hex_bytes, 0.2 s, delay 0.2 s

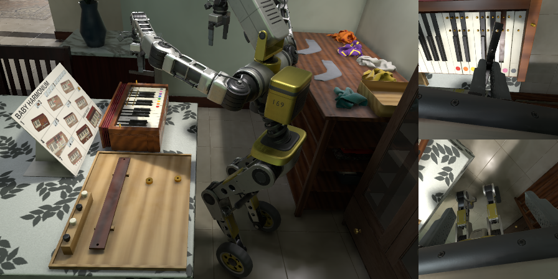R 69 490 1431, 0 100 0, 57 0 82, 110. L -271 594 1289, 0 99 -11, 23 11 97, 9. Base. Camera 824, 3 60 80, 100 -6 0

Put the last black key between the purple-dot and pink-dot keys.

80080080080080080000080E85997580980578BFFF800800800
